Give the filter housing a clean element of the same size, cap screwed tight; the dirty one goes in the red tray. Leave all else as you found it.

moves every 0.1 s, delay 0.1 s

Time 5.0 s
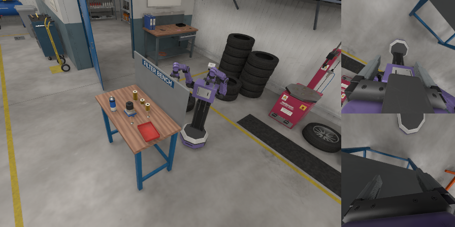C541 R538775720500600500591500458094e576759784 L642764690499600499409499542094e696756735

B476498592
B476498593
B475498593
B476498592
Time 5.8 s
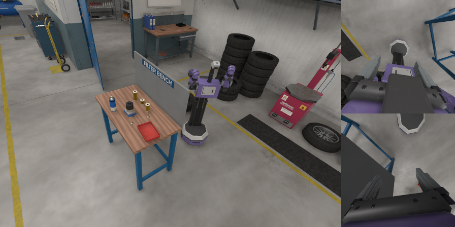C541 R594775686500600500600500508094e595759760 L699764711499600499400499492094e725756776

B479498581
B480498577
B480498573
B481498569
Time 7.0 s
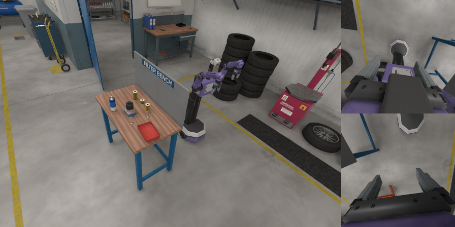C541 R662775685500600500582500558094e626759749 L740764760500600499418499442094e728756830

B496499515
L499500498
R499500499 B501499502
B505499498
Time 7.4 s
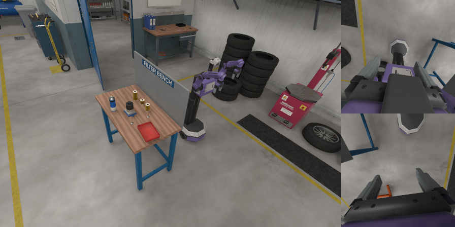C541 R666775686500600500580500560094e627759749 L741764764500600499420499439094e727756833

B508499496
B512499495
B516499494
B520499493
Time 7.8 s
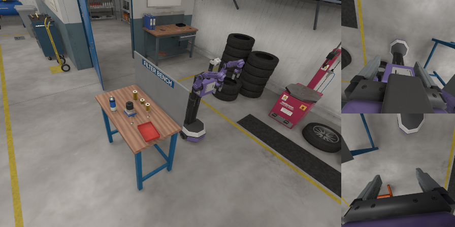C541 R665775683500600500581500559094e628759747 L742764759500600499419500441094e730756827

B523499492
B527499490
B531499488
B534499488
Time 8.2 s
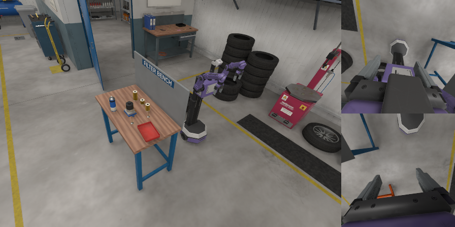C541 R664775677500600500583500556094e629759742 L744764750500600499417500444094e734756819

B537499487
B541499485
R500500500 B544499483
B547500481
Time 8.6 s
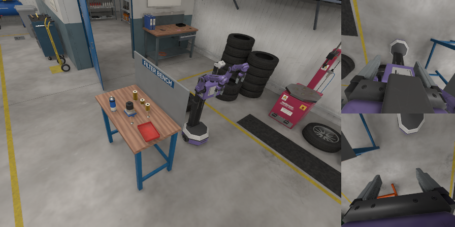C541 R664775663500600500586500550094e634759729 L748764731500600499414500449094e743756798

B550500478
B554500475
B557499472
R499501499 B559499470
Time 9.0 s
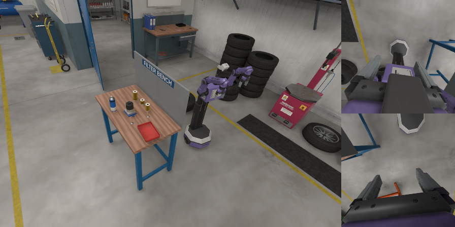C541 R663775649500600500589500545094e637759718 L752764711500600499411499455094e750756781

Le496499500 B562499468
B564499467
B567499464
B569498462
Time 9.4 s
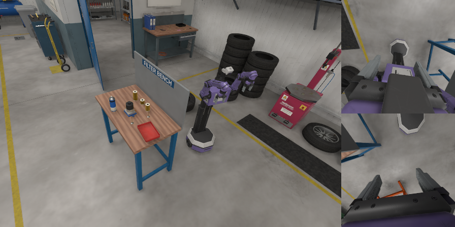C541 R660775626500600500593500536094e641759695 L754764680500600499407499464094e760756746

B571498460
L499501498 B573498459
B575498459
B577497457
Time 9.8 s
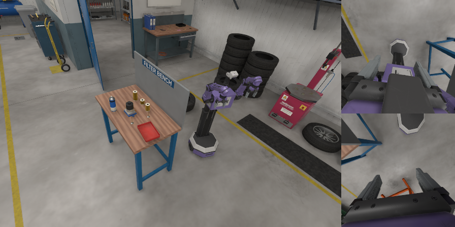C541 R654775604500600500597500525094e642759674 L753764646500600499403499475094e766756711

B578497455
B579497455
B580497456
R499500500 B581497455
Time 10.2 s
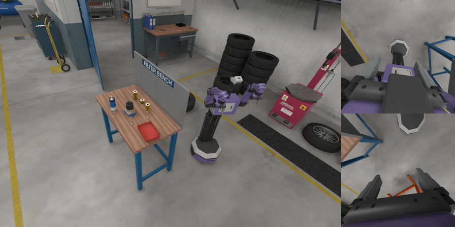C541 R643775580500600500599500513094e640759652 L747764610500600499401499487094e768756673

B583497454
B583497454
B584496453
B583496453
